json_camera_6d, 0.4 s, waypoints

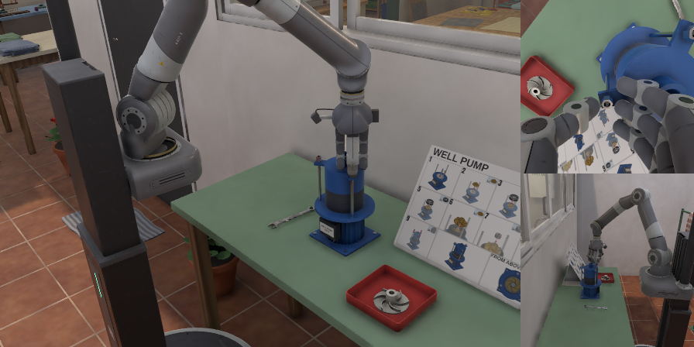R 240 -22 1375, 8 89 45, 13 -46 88, 18, tips 0 -22 176, 30 19 178, 0 19 178, -30 19 178. Camera 891, -8 -89 -45
{"arm": {"position": [0.240, -0.022, 1.375], "rotation": [-0.988, 0.011, 0.152, 0.130, -0.460, 0.878], "gripper": 0.018, "thumb": [0.000, -0.022, 0.176], "index": [0.030, 0.019, 0.178], "middle": [0.000, 0.019, 0.178], "ring": [-0.030, 0.019, 0.178]}}

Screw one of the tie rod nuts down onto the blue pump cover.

{"arm": {"position": [0.240, -0.017, 1.377], "rotation": [-0.860, 0.290, -0.420, -0.504, -0.358, 0.786], "gripper": 0.018, "thumb": [0.000, -0.021, 0.176], "index": [0.030, 0.019, 0.178], "middle": [0.000, 0.019, 0.178], "ring": [-0.030, 0.020, 0.178]}}
